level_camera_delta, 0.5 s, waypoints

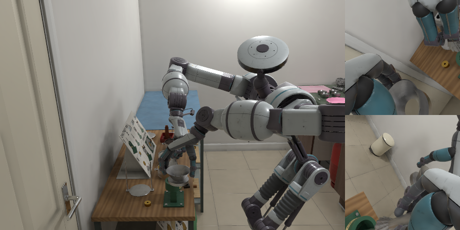R -11 630 1243, -34 94 -10, 32 2 -95, 15, tips 21 39 153, 34 74 154, 9 75 155. L 6 619 1060, -8 95 -30, 96 -1 -28, 90, tips 22 -4 154, 30 -114 154, 6 -114 154. Base. Camera 1683, -1 33 94, 100 3 0

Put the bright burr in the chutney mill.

R499510501500500499485t500522492i498490497m500487494 L500499500500500500485t501486501i499510501m500503500 B500500500
